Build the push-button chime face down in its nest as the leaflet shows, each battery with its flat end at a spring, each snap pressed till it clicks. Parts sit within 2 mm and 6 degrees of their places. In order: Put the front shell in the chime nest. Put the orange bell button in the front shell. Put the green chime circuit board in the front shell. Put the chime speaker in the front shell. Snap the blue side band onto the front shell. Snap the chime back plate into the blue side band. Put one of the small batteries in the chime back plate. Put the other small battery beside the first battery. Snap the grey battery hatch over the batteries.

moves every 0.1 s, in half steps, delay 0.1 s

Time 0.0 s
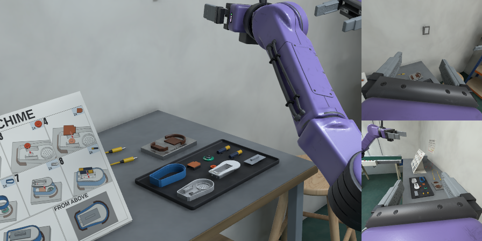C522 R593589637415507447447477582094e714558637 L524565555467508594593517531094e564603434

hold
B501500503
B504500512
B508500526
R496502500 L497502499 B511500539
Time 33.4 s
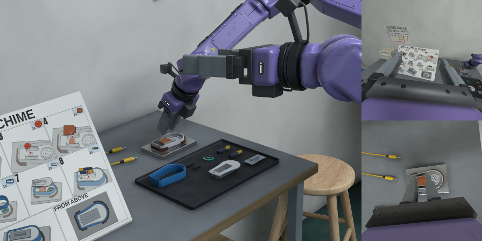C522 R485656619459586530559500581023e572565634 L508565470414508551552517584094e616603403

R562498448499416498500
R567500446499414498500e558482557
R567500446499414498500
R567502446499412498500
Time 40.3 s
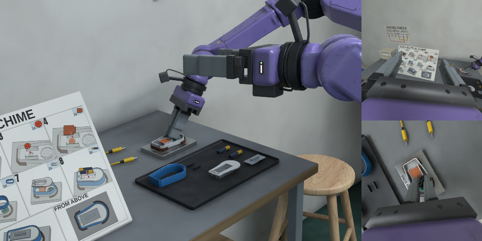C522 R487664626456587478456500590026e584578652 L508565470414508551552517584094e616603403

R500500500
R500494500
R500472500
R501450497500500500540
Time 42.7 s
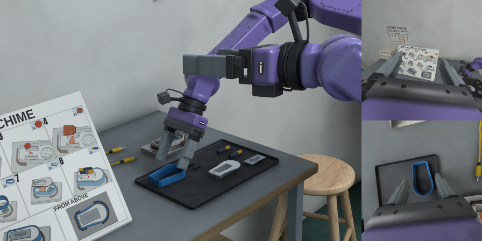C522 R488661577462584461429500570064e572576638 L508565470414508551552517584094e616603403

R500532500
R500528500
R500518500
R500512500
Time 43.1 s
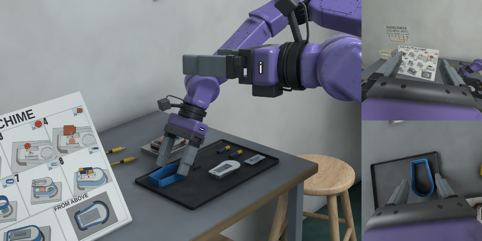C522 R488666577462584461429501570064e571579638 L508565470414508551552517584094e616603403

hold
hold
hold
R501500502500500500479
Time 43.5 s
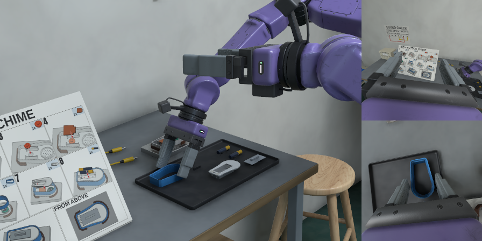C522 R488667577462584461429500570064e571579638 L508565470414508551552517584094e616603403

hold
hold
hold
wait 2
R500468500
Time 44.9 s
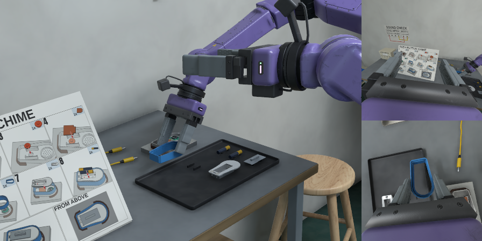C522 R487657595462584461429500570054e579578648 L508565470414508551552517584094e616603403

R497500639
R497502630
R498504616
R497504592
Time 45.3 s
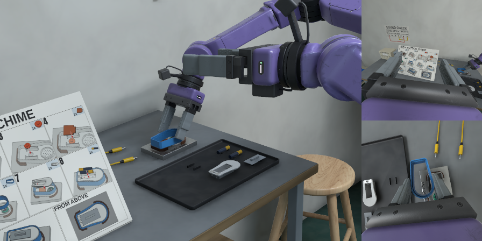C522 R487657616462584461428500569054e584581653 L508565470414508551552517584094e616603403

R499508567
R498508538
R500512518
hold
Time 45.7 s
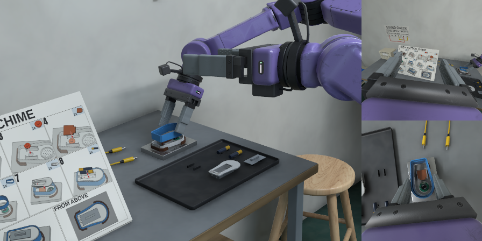C522 R487659624463584461428500569054e586583654 L508565470414508551552517584094e616603403

hold
hold
hold
R499504498
R499506498
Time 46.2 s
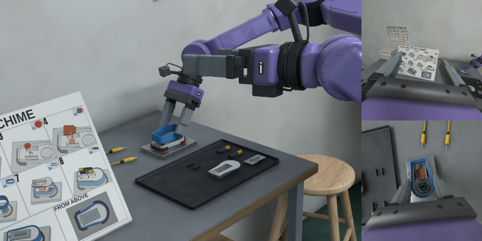C522 R487660624462584461428500570054e585584654 L508565470414508551552517584094e616603403

R499508498
R499510498
R500510500
R500510500
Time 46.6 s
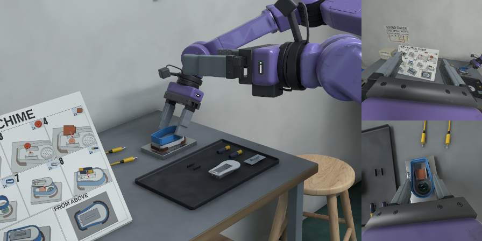C522 R486661624462584461428500570054e585585653 L508565470414508551552517584094e616603403

R500514500
R500520500
R500526500
R500530500
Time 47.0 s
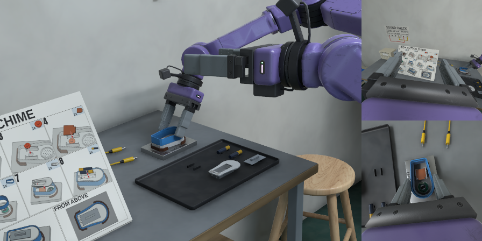C522 R486661624462583461428500570054e585585653 L509565469414507551552517584094e616603403

R500532500501498497500
hold
hold
hold
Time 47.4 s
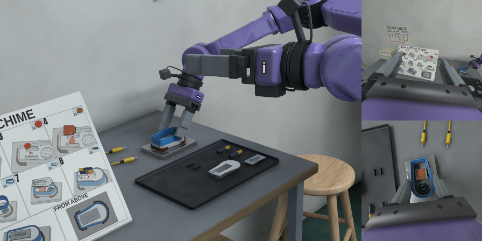C522 R486661624462584460428500569054e585586653 L509565469414507551552517584094e616603403

hold
R500516500
R500504500501500497510
R500502500
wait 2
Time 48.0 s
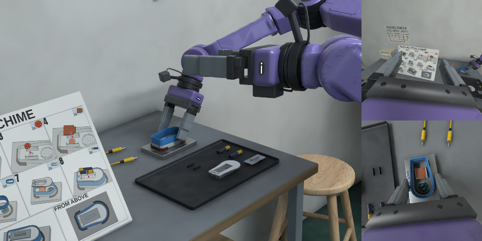C522 R486663624463584461428501569064e585585653 L507565470414508551552517584094e616603403

R502488499
R500468500
R500450500
R508450489
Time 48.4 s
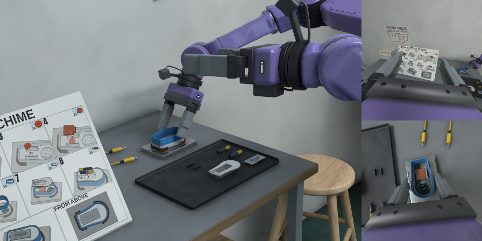C522 R486660624463584461428500569064e585584654 L508565470414508551552517584094e616603403

R522466476502500499494
R545486450
R563496428503500496500
R578500412503500496500
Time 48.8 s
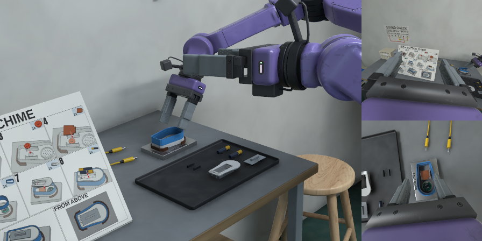C522 R490654620463584461428500569058e589580656 L508565470414508551552517584094e616603403

R584500402503500496500
R590500400503500496500
R589500398503500496500
R589502398503500496500e508458494
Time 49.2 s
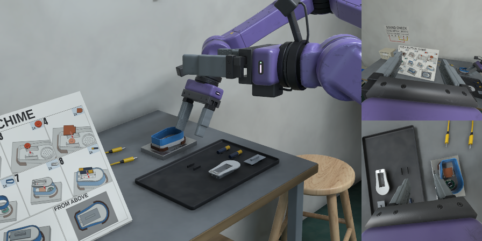C522 R503654605464586463428500570058e594575658 L508565470414508551552517584094e616603403

R588506401503500496500e502460490
R584514407503500496500
R576522417503500496500
R559532434
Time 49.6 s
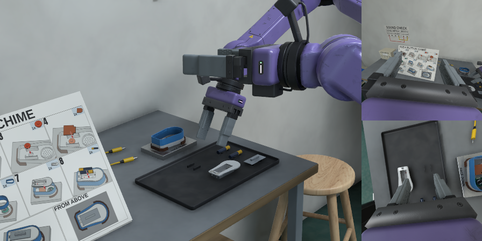C522 R516656590465587465428499570058e593569656 L508565470414508551552517584094e616603403

R542538453501500497500
R525534473
R512528488
hold
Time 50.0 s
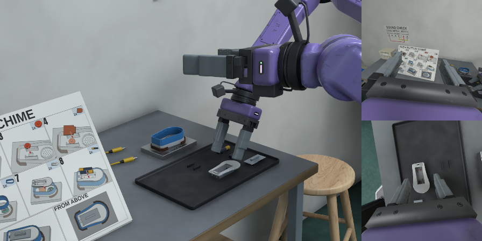C522 R522661583466588466428500570058e590569654 L508565470414508551552517584094e616603403

R502508499
hold
hold
hold
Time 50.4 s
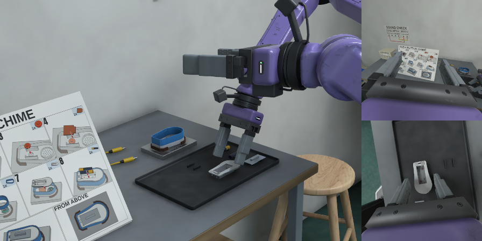C522 R523662583466588466428500570058e590569654 L508565470414508551552517584094e616603403

R500504500
R498508501
R498514501
R500516500
R500514500
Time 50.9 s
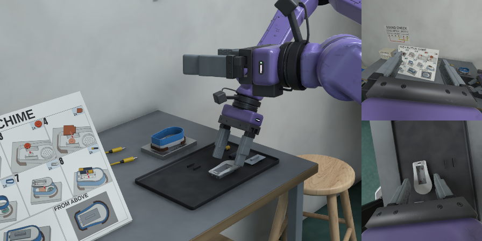C522 R523664583466588466428500570058e589569653 L508565470414508551552517584094e616603403

R500510500
R500506500
hold
hold
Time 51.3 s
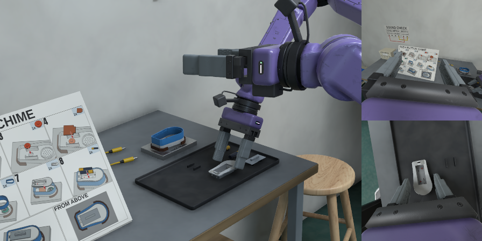C522 R523665583466588466428500570058e588570653 L508565470414508551552517584094e616603403

R500500500500500500484
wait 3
R500500500500500500494
hold
hold
R500468500
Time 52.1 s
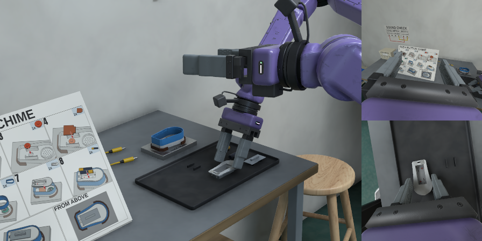C522 R523665583466588466428500570047e588570653 L508565470414508551552517584094e616603403

R499438503
R492418511
R483422524
R461446549
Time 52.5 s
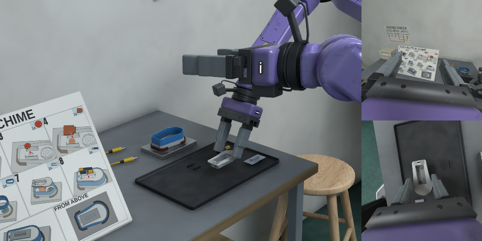C522 R522657584466588466428500570047e591568654 L508565470414508551552517584094e616603403

R439470573
R424488592
R417496601
R417498606
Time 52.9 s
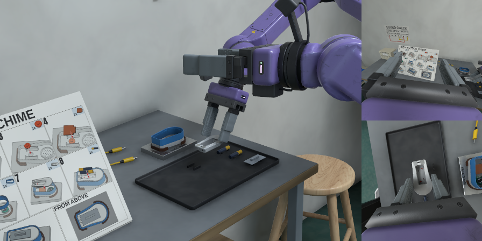C522 R512652596467588465428500570047e595569657 L508565470414508551552517584094e616603403

R417498606
R417500606
R416502604
R422504597
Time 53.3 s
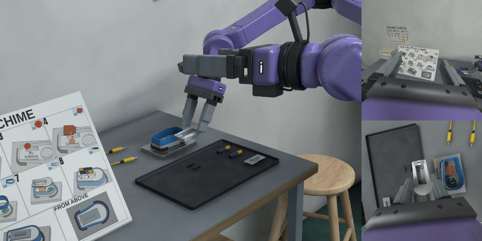C522 R499652612467588465428500570047e592574656 L508565470414508551552517584094e616603403

R430504586
R446504568
R463506548
R478510528
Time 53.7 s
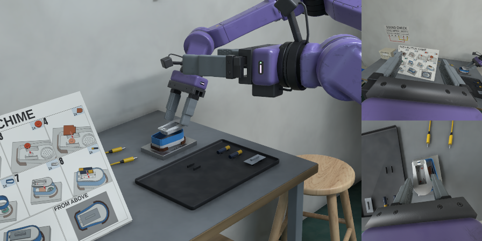C522 R490652623467588465428500570047e588577654 L508565470414508551552517584094e616603403

R489512514
R495510504
hold
hold
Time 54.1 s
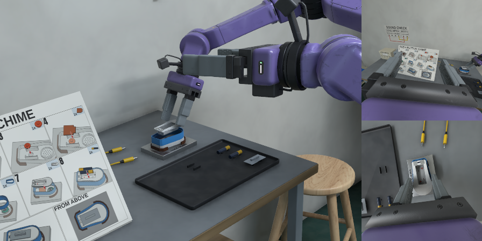C522 R488654626466588465428500570047e586579653 L508565470414508551552517584094e616603403

hold
R496504495
R491506491
R491512491500498500500
R495516494
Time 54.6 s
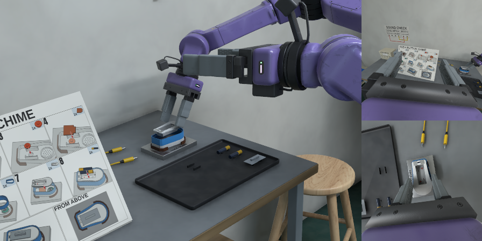C522 R487655625466588465428500570047e584580652 L508565470414508551552517584094e616603403

R499520498
R500518500
R500514500
hold
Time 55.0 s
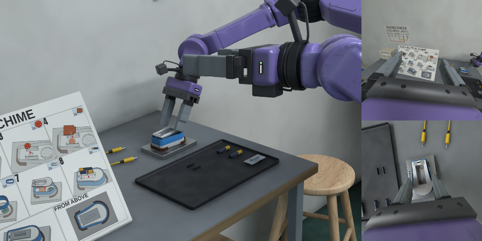C522 R487658624467588465428500569047e584581652 L508565470414508551552517584094e616603403

hold
hold
hold
R500502500500500500510
R500500500500500500507
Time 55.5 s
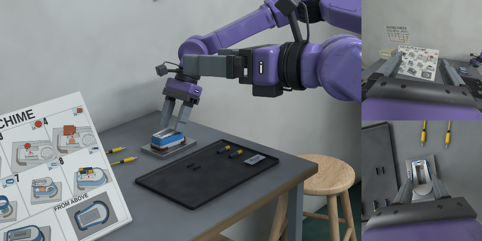C522 R487658624467588465428500569047e584581652 L508565470414508551552517584094e616603403

R500494500
R499486498500500500471
R490486489
R482490480
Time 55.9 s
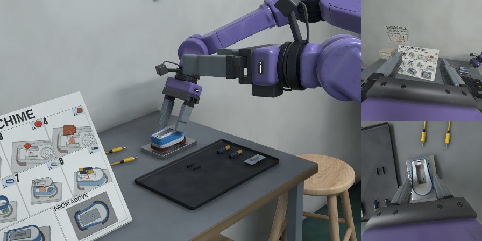C522 R487657624467588465428500569054e584581652 L508565470414508551552517584094e616603403

R479494479
hold
hold
hold
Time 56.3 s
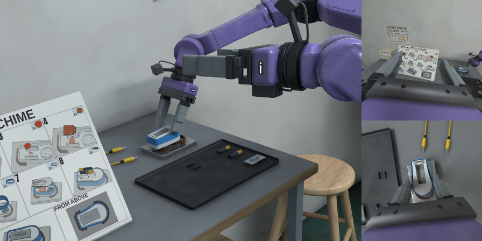C522 R484656621467588465428500569054e581581650 L508565470414508551552517584094e616603403

hold
hold
R500506500
R500512500
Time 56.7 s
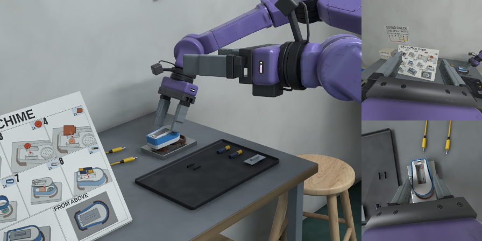C522 R484656621467588465428500569054e581581650 L508565470414508551552517584094e616603403

R500520500
R500524500
R500528500
R500528500
